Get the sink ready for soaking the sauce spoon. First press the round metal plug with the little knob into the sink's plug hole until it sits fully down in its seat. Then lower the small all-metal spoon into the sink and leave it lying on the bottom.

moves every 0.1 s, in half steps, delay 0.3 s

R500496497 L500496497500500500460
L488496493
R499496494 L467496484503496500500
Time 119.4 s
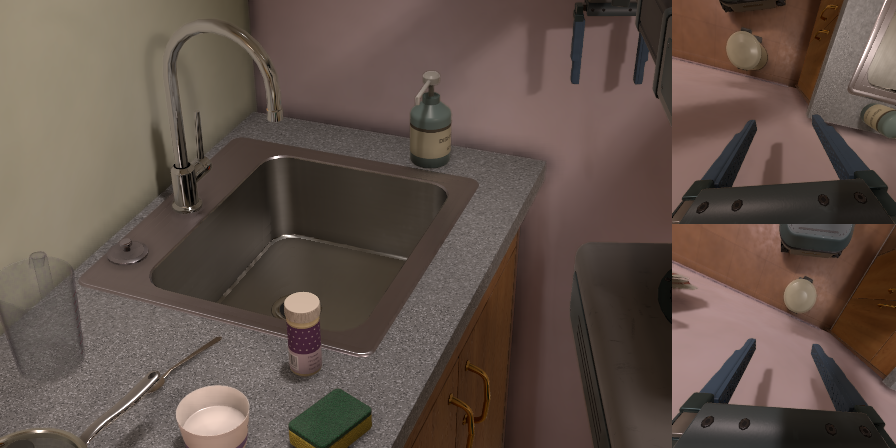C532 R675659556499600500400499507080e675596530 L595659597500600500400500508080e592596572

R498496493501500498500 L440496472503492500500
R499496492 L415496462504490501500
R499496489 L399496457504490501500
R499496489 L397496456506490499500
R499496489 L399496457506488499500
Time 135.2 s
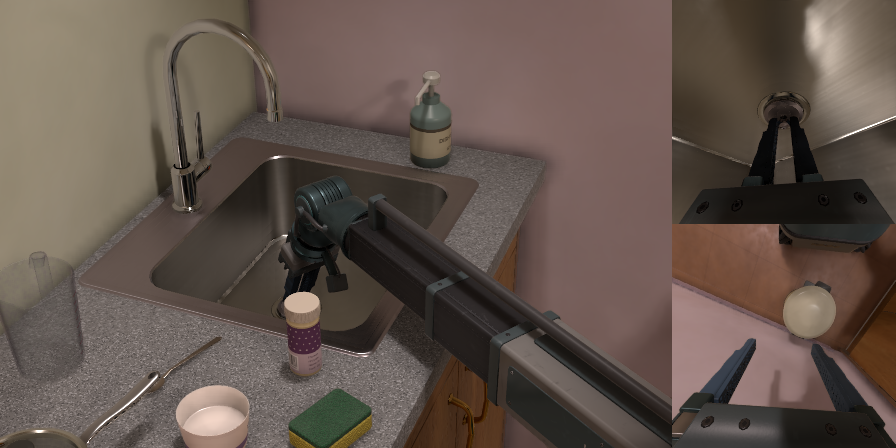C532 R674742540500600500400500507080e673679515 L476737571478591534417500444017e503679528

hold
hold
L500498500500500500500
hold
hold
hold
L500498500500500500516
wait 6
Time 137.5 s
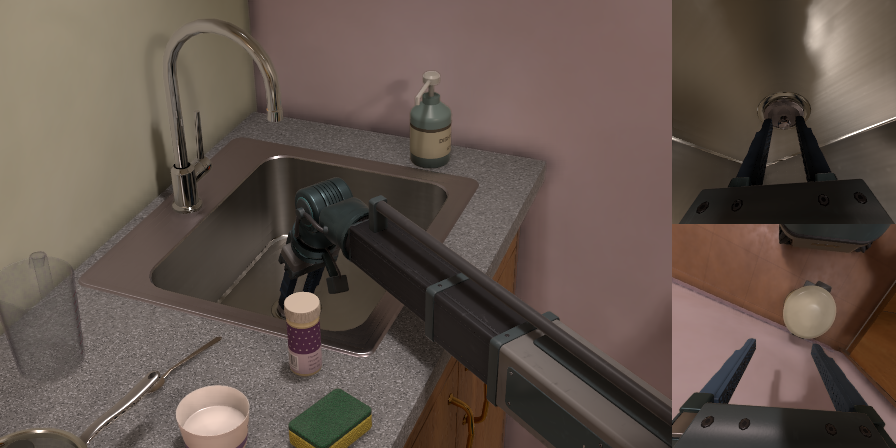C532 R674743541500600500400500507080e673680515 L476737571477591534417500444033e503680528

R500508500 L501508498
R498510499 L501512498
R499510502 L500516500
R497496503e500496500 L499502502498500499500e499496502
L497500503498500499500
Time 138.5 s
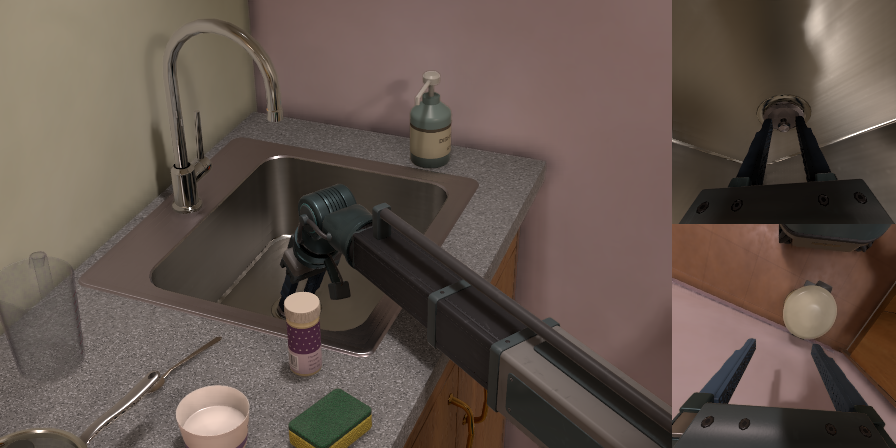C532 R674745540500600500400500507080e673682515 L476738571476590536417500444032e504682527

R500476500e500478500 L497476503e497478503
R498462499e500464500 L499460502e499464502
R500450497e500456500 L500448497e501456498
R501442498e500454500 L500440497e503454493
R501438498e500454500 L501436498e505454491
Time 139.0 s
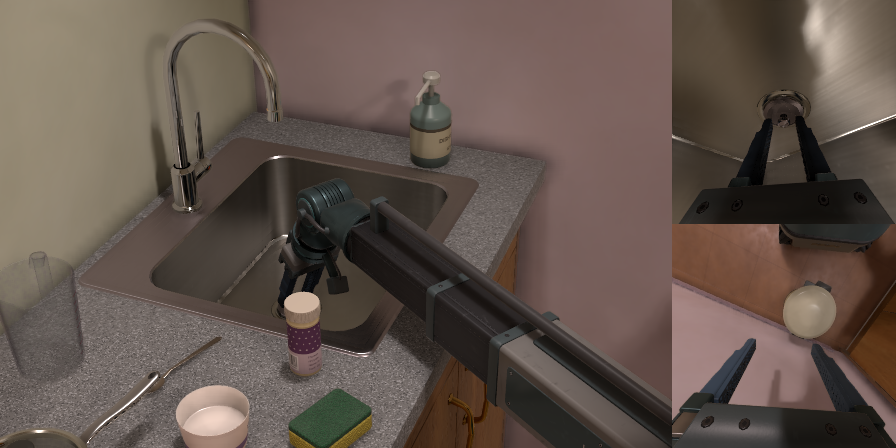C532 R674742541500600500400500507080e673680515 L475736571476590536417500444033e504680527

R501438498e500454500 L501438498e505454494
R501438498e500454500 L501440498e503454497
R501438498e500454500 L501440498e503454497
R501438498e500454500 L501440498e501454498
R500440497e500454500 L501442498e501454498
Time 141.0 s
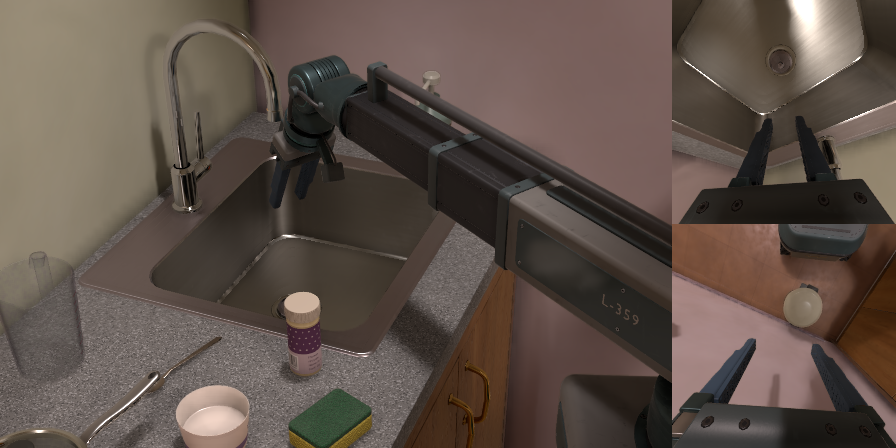C532 R674697541500600500400500507080e673634515 L475691571476590536417500444033e504634527

L474506427491530495500
L472506421488534496500
L471506418488534496500
L471506418487534497500
L470506419487534497500
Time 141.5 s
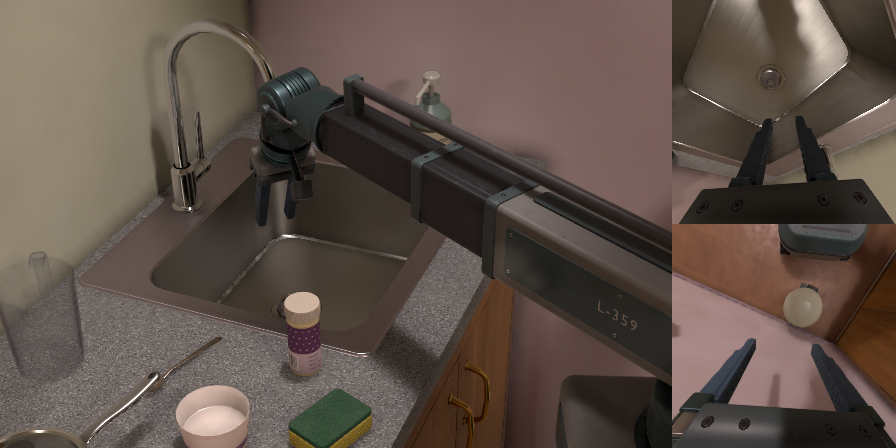C532 R674697541500600500400500507080e673634515 L470693559486593534408500461033e496634519

L472504421487534497500
L472504421487534500500
L472504421487534500500
L470504419487534500500
L470502419486536502500
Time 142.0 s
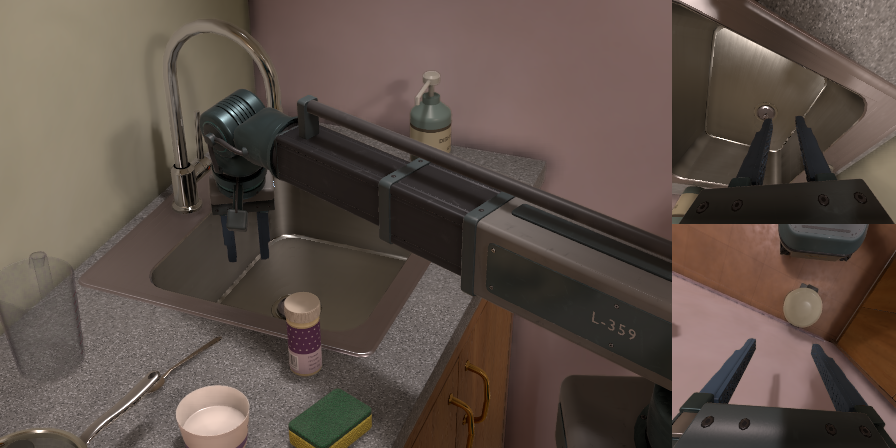C532 R674697541500600500400500507080e673634515 L462695538498596526400500491033e483634505

L472502421487536503500
L472502421487534503500
L472500421486534504500
L472500421488534506500
L472500421488534506500
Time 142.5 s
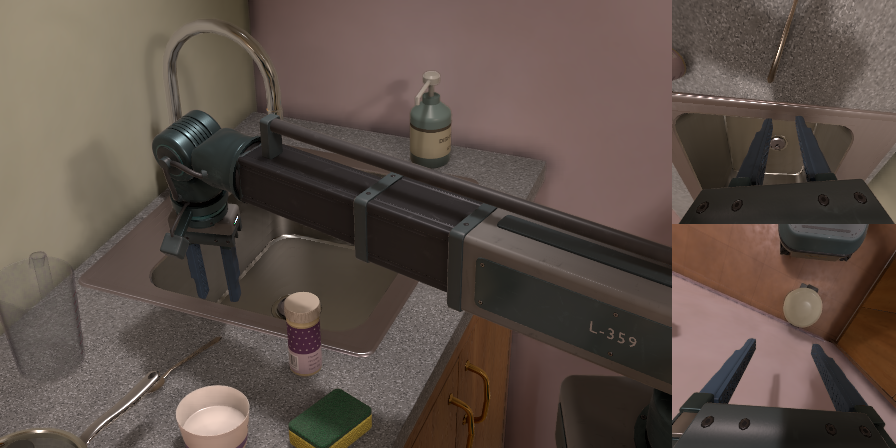C532 R674697541500600500400500507080e673634515 L454696517504599515403500523033e473634493

L472498423488532506500
R501498498 L474498427491530505500
L480498442493524505500
L485496457493518505500
L493496477495510503500
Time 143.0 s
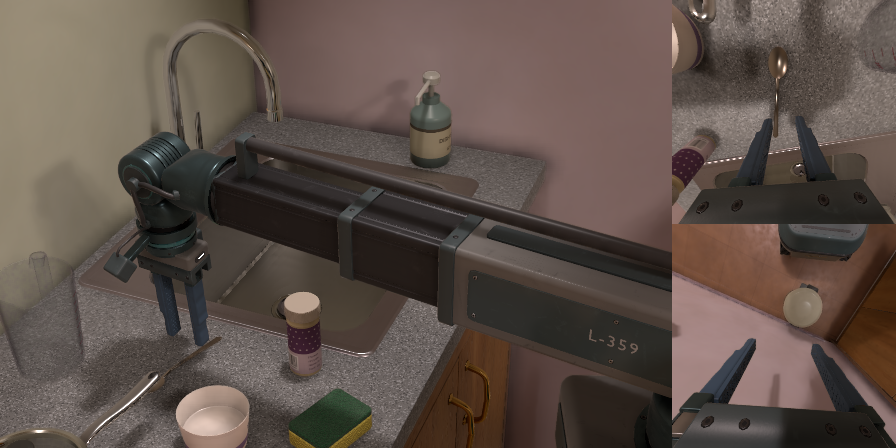C532 R674697541500600500400500507080e673634515 L447697497502600504414500551033e467634482

hold
hold
hold
R501502498 L500502500
R501514498e500516500 L501512498e498516499
R501526498e500528500 L501524498e500528497
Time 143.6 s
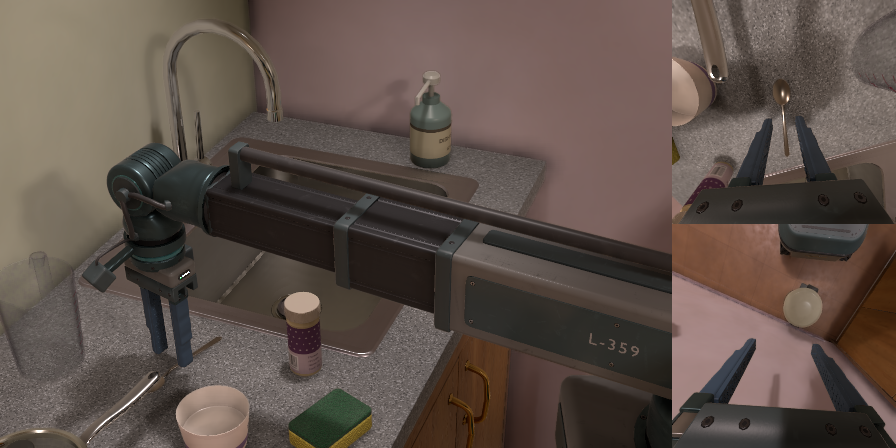C532 R674697541500600500400500507080e673634515 L444697490500600500420500561033e466634477

R501528498e500530500 L501526498e501530498
R501516498e500518500 L500514500e500518500
L501502498
hold
hold
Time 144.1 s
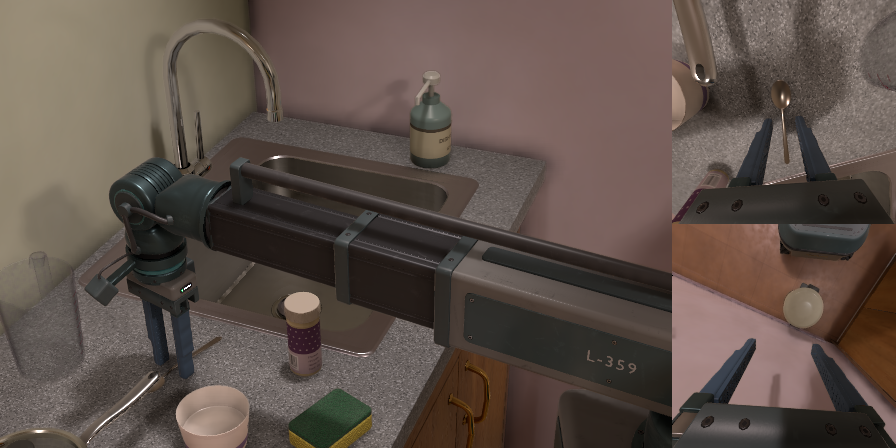C532 R674702541500600500400500507080e673639515 L444702490500600500420500560033e466639477

hold
L501498498500500500468
hold
hold
hold
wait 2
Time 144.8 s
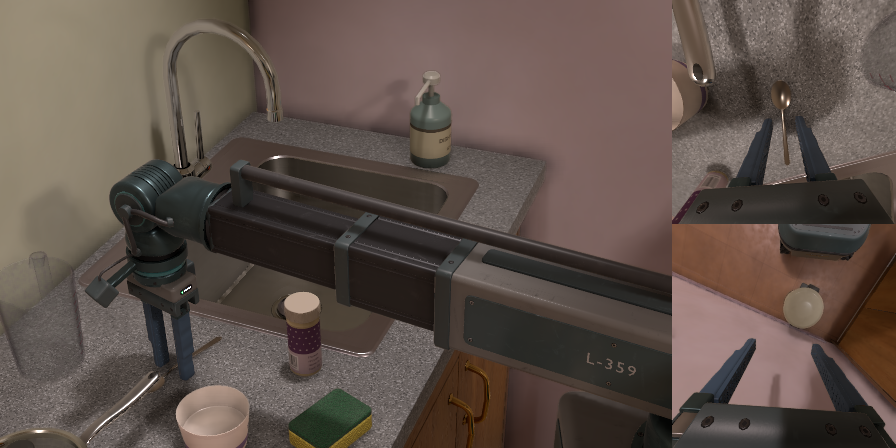C532 R674702541500600500400500507080e673640515 L444702490500600500420500560031e466640477

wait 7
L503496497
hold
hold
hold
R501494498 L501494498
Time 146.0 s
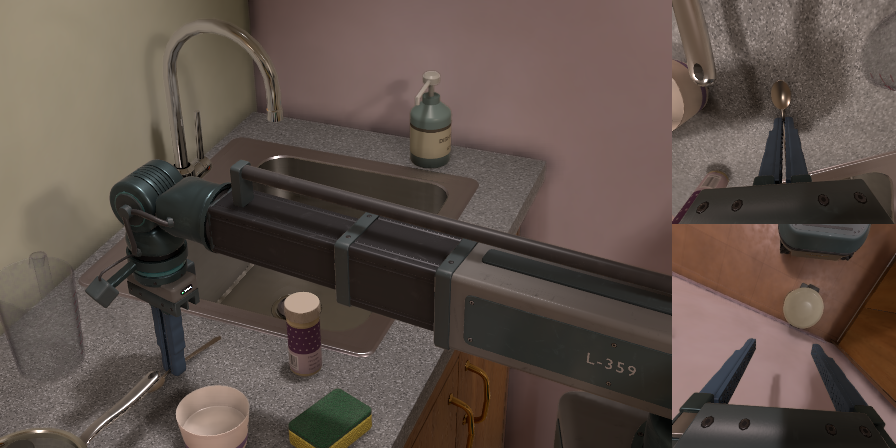C532 R674702541500600500400500507080e673640515 L444702490500600500420500560003e466640477

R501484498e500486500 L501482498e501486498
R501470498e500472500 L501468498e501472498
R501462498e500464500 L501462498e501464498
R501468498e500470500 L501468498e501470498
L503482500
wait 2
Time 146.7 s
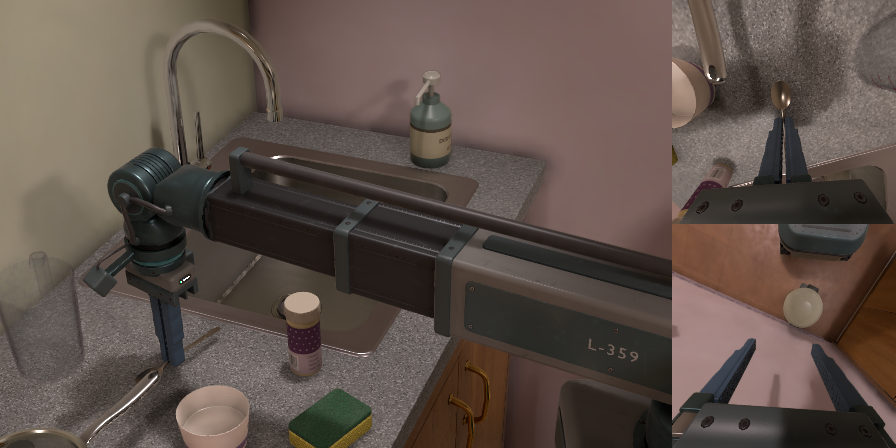C532 R674698541500600500400500507080e673635515 L444698490500600500420500560004e466635477

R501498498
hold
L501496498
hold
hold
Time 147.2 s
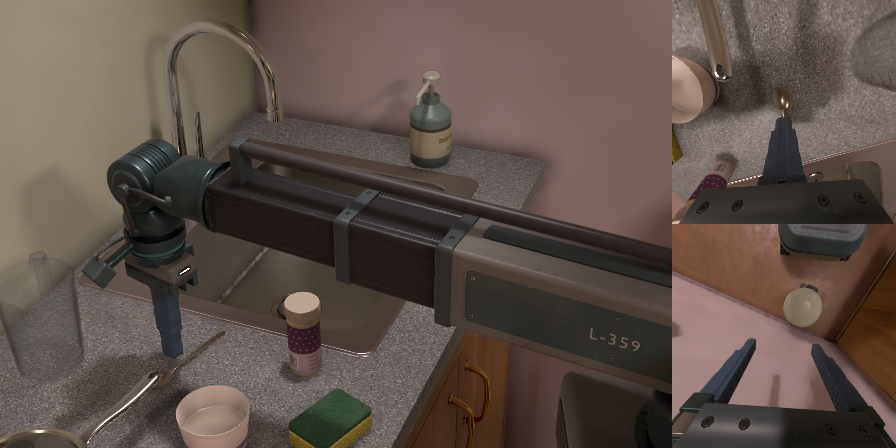C532 R674696541500600500400500507080e673633515 L444696490500600500420500560000e466633477

L503496500500500500532
L509496508500496500500
L516496515500494500500
L513496513
hold
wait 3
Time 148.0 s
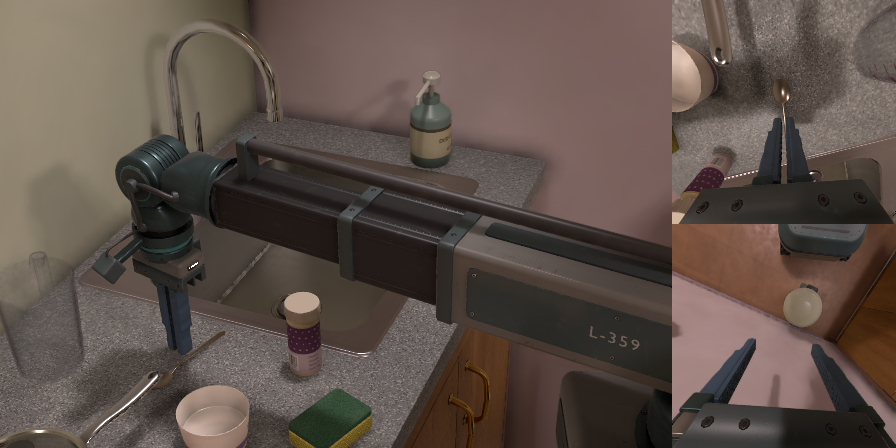C532 R674696541500600500400500507080e673633515 L446696492500600499419500558012e468633479

hold
R501502498 L501500498
R501514498e500516500 L501514498e501516498
R501530498e500532500 L501528498e501532498
R501536498e500538500 L501534498e501538498
R501526498e500528500 L501526498e501528498
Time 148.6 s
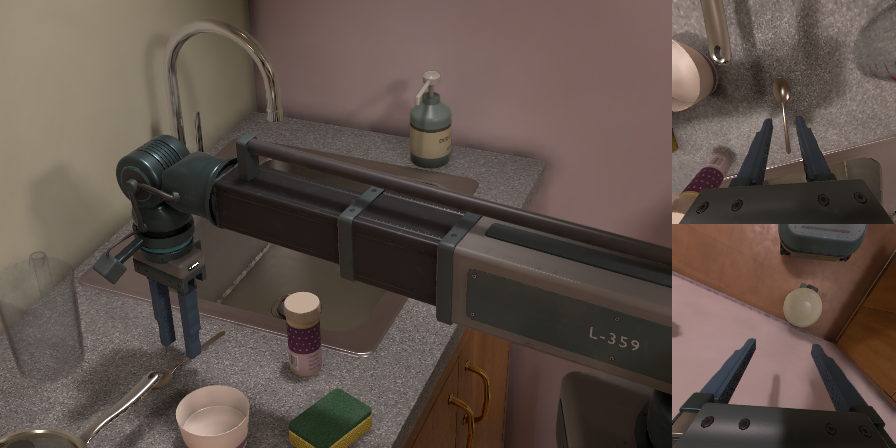C532 R674696541500600500400500507080e673633515 L446696492500600499419500558032e468633479

R501510498
hold
hold
hold
L503498500502498501468
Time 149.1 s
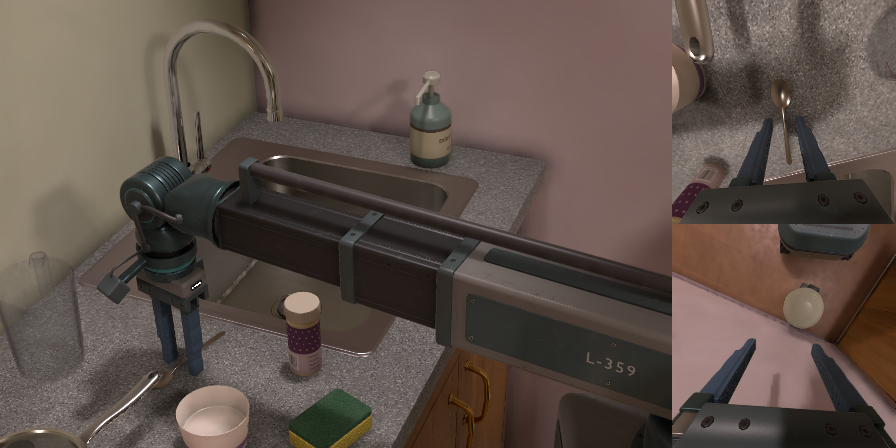C532 R674703541500600500400500507080e673640515 L446703492500600500419500558032e468640479

hold
L501498498500500500500
hold
hold
hold
hold
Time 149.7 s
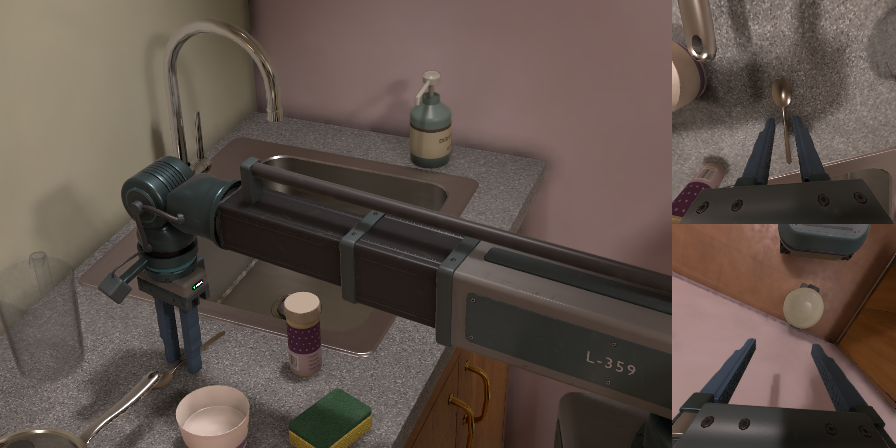C532 R674703541500600500400500507080e673640515 L446703492500600500418500558018e468640479

hold
R501496498 L501494498
R501486498e500488500 L501484498e498488499
R501472498e500474500 L501470498e498474499
R501462498e500464500 L501462498e498464499
R501466498e500468500 L501464498e500468500
R501480498
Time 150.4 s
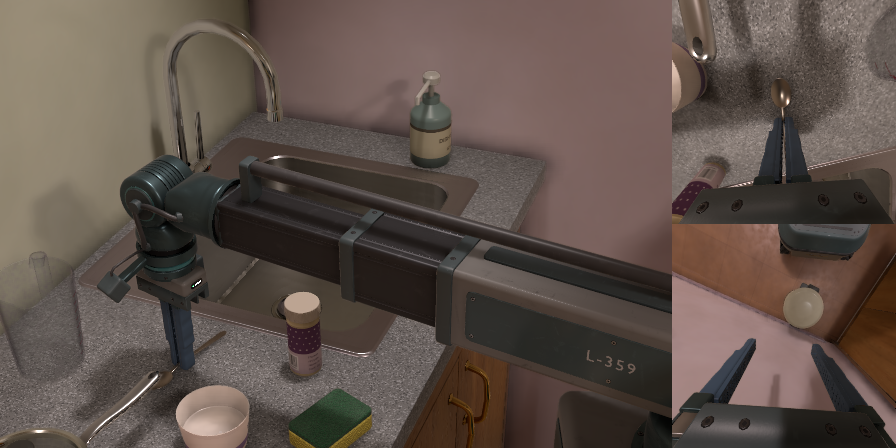C532 R674702541500600500400500507080e673639515 L446702492500600500418500558003e468639479

hold
hold
L512496517500502500500
L524496540500506500500
L539496567500510500500
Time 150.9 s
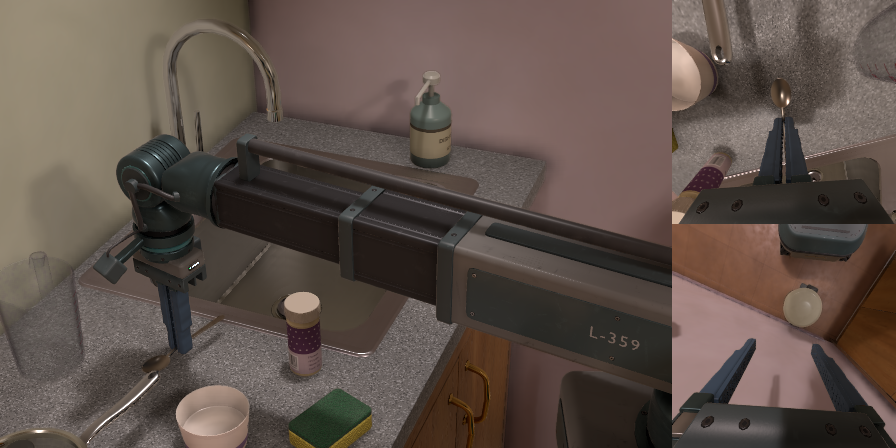C532 R674696541500600500400500507080e673633515 L446696492500600500418500558003e468633479

L546498583501510498500
L551498593501512498500
L553498594502512501500
L554496592502512501500
L552496591501512498500
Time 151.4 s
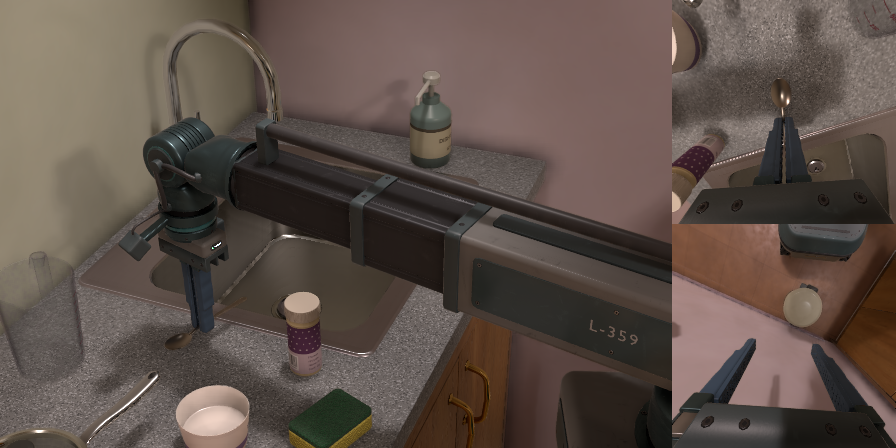C532 R674696541500600500400500507080e673633515 L453696505500600500422500562003e473633490

R501498498 L551498593501512498500
L551498593501512498500
L549496589502512501500
L547496582502512501500
L540496565501510498500
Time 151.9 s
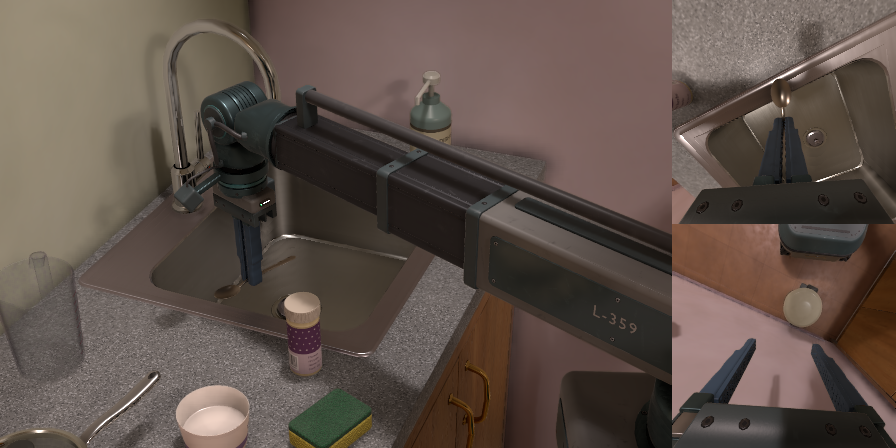C532 R674696541500600500400500507080e673633515 L467696530500600500429500571003e484633511

L528496545501506498500
L512496523
L507496508
hold
hold
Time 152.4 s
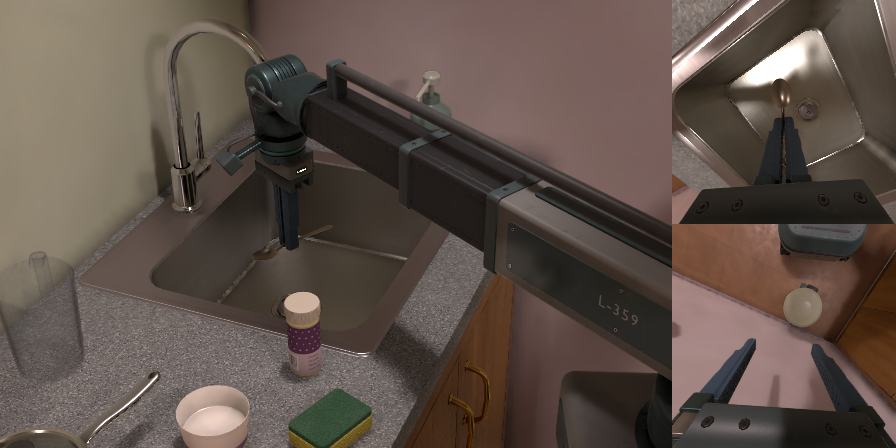C532 R674696541500600500400500507080e673633515 L477696549500600500436500577003e492633528

L500496497500502500500
hold
R501500498 L500498497
R501508498e500510500 L500506497e500510500
R501520498e500524500 L501520498e500524500
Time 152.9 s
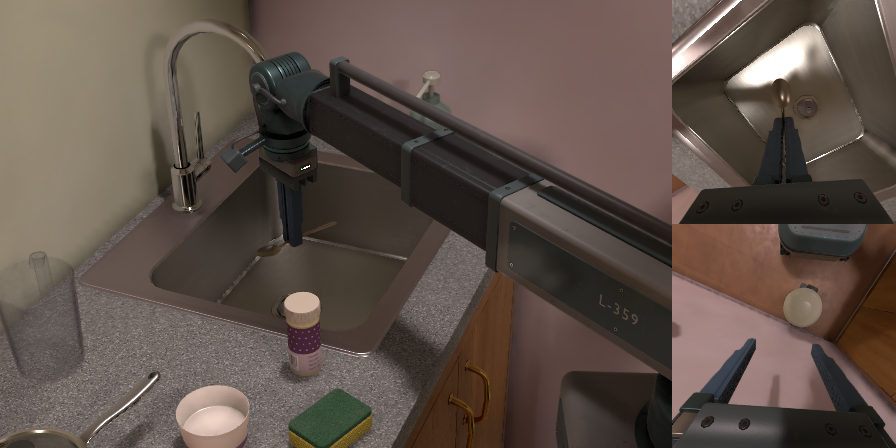C532 R674696541500600500400500507080e673633515 L478696550500600500437500577003e492633529

R501534498e500536500 L501532498e502536501
R501544498e500542500 L501544498e502542501
R501554498e500546500 L501552498e500546500
R500556497e500546500 L501556498e500546500
R500556497e500546500 L501556498e500546500
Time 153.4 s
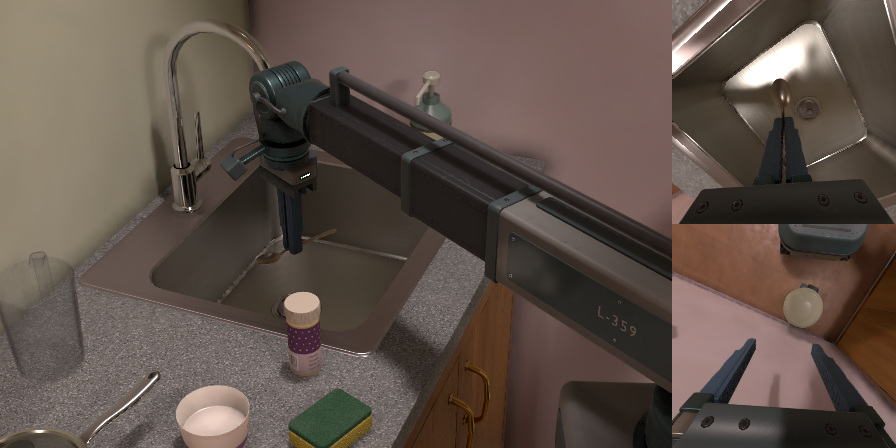C532 R674700541500600500400500507080e673637515 L478700550501600500437500578003e492637529

R501556498e500546500 L500554497e500546500
R501556498e500546500 L500556497e500546500
R501556498e500546500 L501554498e500546500
R501558498e500546500 L501556498e502546501
R501556498e500546500 L501554498e502546501
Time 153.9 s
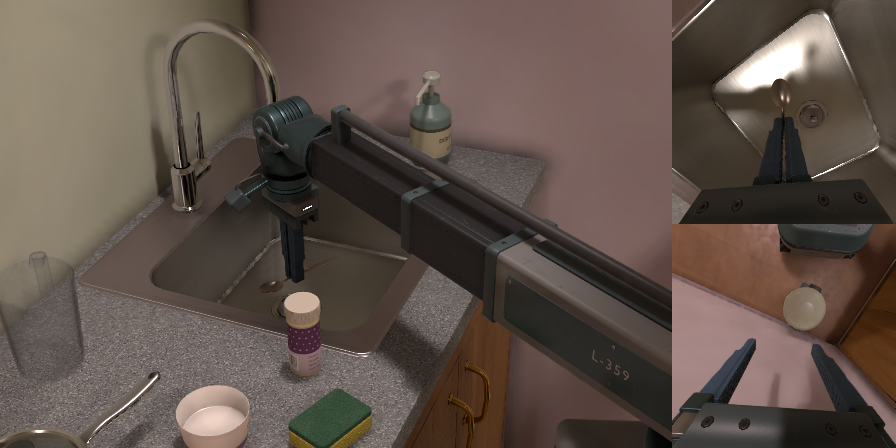C532 R674713541500600500400500507080e673650515 L478713550501600500437500578003e492650529

R501556498e500546500 L501554498e500546500
R500554497e500546500 L501554498e500546500
R500554497e500546500 L501554498e500546500
R501554498e500546500 L500554497e500546500
R501554498e500546500 L500552497e500546500
